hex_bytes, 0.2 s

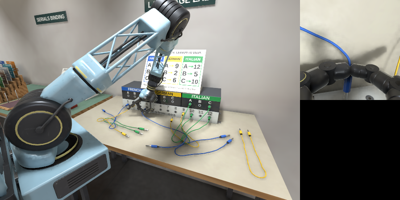R -65 462 971, -35 94 4, -89 -34 31, 0, tips 0 -11 158, 30 97 176, 0 8 161, -30 94 176. Base. Camera 501, -1 36 93, 100 2 0

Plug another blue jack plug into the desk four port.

7A57F67F88067457FAFFF800800800800800800800800800800800800800800800
